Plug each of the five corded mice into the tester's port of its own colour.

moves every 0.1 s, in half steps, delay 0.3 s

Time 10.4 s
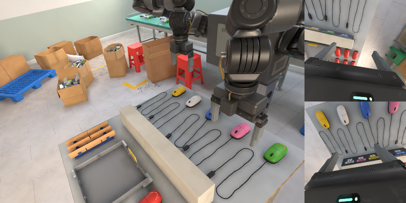C536 R524603453500600500555500417110e487530502 L543598338500600500555500417110e604526345

hold
R500496500 L500496500
R500486500e500486500 L500486500e500486500
R500472500e500472500 L500470500e500470500
R500456500e500458500 L500456500e500458500
R502448502e502452502 L502448500e500452502
R502442500e504446503 L502442502e499448504
R500450500e502450502 L500448502e500452502
R500454500e500454500 L500454500e500454500
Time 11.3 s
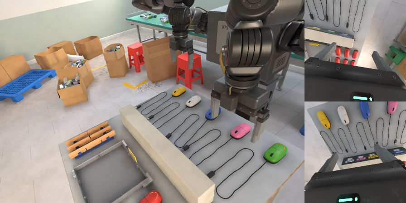C536 R524596453500600500555500417110e487522502 L543591338500600500555500417110e604518346

R500456500e500456500 L500458500e500456500
R500458500e500458500 L500458500e500458500
R500458500e500458500 L500458500e500458500
R500458502e498458500 L500458500e500458500
R500456502e500456500 L500456500e500456500
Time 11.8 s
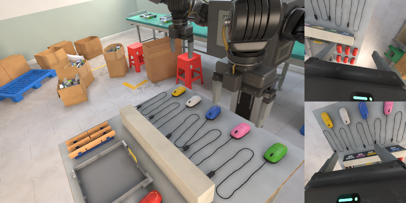C536 R524584453500600500555500417110e488511503 L543579338500600500555500417110e604507346

R500458500e500456500 L500456500e500456500
R500458500e500458498 L500458500e500456498
R500458500e498458498 L500458500e500456498
R500464500e496460497 L500464500e501460494
R500476500e496472497 L500476500e501472496
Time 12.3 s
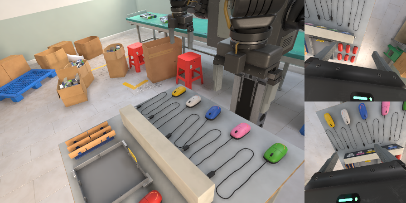C536 R524573454500600500555500417110e488500503 L543568338500600500555500417110e604496346

hold
hold
hold
hold
L502498502
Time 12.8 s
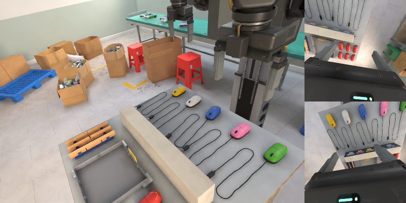C536 R524567454500600500555500417110e487495502 L543562338500600500555500417110e604490345

hold
L500502500
L498510500500502500500
L494524501498504500500
L489540502498508500500
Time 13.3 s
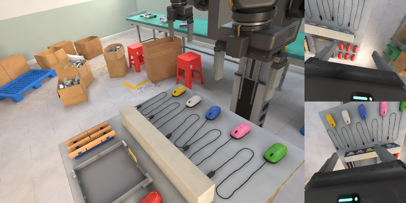C536 R524567454500600500555500417110e487494502 L543562338500600500555500417110e604490345

L487556504496510499500e483540483
L485570505496512499500e480554476
L482584507496514501500e479564474
L480596510497516504500e480572474
L481604517497516504500e480582474
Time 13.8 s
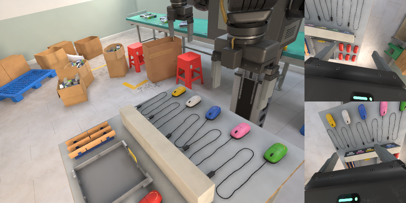C536 R524567454500600500555500417110e487494502 L541571339501600498551498414110e601498342

L481612523497516506500e482590474
L482616529496516509500e486598475
L484622534498516512500e495608475
L487620538497514514500e498614479
R502500500 L490620543499512516500e508618481
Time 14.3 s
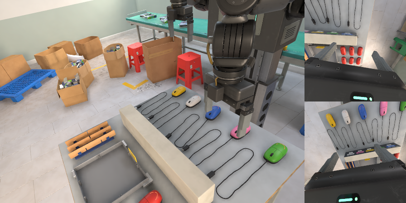C536 R524567453500600500555500417110e487494502 L536596342497600495539497408110e596518336

L495614546499508518500e512622488
L501608547499504518500e522624492
L505600548498502520500e529622497
L512594545498498520500e539616499
L515582539498494520500e546610505
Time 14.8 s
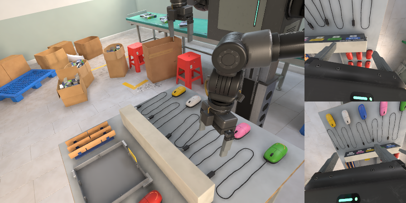C536 R524567453500600500555500417110e487494502 L533626352485599494530499404110e597547332

L522576537498490520500e551606510
L527564530497488518500e555598512
L530556524495488517500e556588515
L533548518495486515500e558580517
L535540511493484513500e557570519
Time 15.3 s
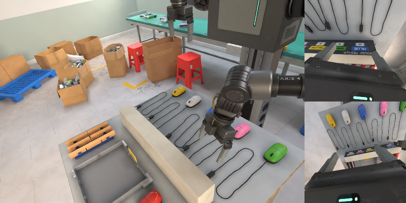C536 R524567454500600500555500417110e487494502 L537647362469595491534502406110e608574334

L535532507494484511500e556560519
R500500500 L536528505494486509500e552550518
L534522502495486507500e546542517
L531516500495488505500e538534515
L525512499495490505500e532526512
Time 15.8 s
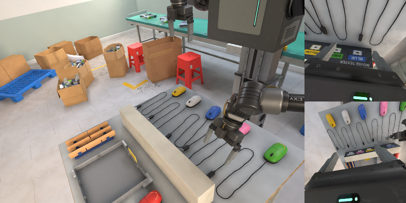C536 R524567454500600500555500417110e487494502 L545658366461590482545502411110e621591338

L518510499495494503500e523518508
L513506498498496502500e515512509
Le507506505
hold
hold
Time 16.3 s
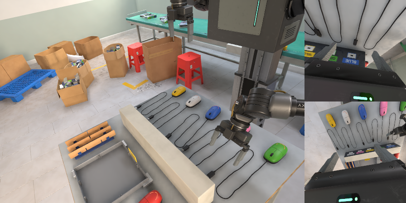C536 R524567454500600500555500417110e487494502 L551661366459588475552500415110e628597341

L481522490500500500460
L461544478500498500460
L447560468500498500460e490514512
L444564465500500502460e480510510
L453556471498500502460e478508510
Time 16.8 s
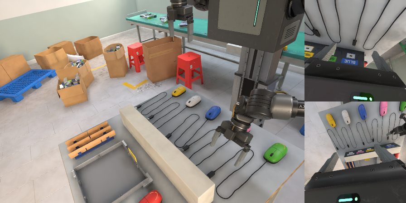C536 R524567454500600500555500417110e487494502 L550664364460588475553500415100e629599343

L467544482500500502461
L481528490500500502500
L491522494
L494516497
L496512499
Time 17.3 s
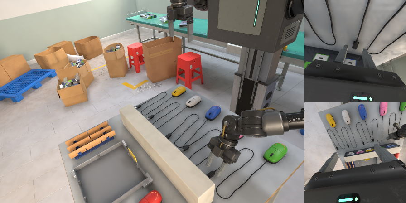C536 R524567453500600500555500417110e487494502 L539678357460588474554500416030e624601345

L498508500
L498504500
L500502500
L500500500
hold
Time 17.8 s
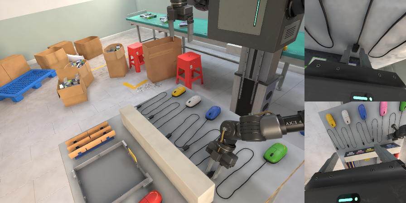C536 R524567453500600500555500417110e487494502 L538681357459588474554500416027e624602346

L500500500500500500473
hold
hold
L500500500
hold
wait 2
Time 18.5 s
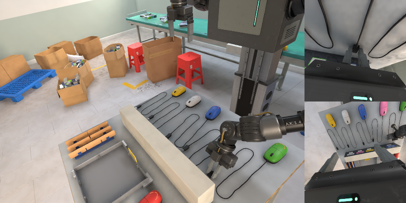C536 R524567454500600500555500417110e487494502 L538681357459588474554500416017e624602346

hold
L495474507
L486452518
L471446537
L455460557500498500500e438510527
L440476572
L435490573
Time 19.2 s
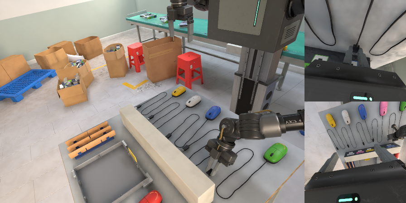C536 R524567453500600500555500417110e487494502 L536676359459587474554500416017e621602346

L440498570500498500500
L447498557
L459500535500498500500e451502534
L465498514
L474500497
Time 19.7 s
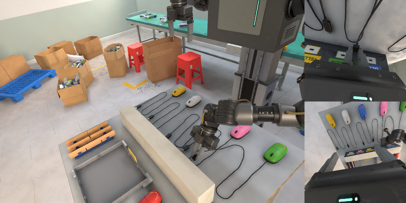C536 R524567454500600500555500417110e487494502 L522671375459587474555500416017e604607358

L479500490
L484500489
L489500492
L494498497
hold
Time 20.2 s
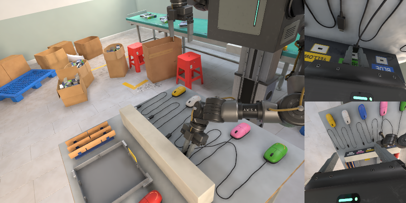C536 R524567454500600500555500417110e487494502 L515671377460588473555500417017e599605360

hold
L500500500
hold
L498500500
L494500497
L491500494
L491500492
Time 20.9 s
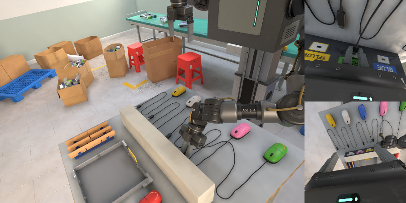C536 R524567453500600500555500417110e487494502 L513671376460588473555500417017e598605360

L491500494
L491500494
L489500494
L487500492
L486500489
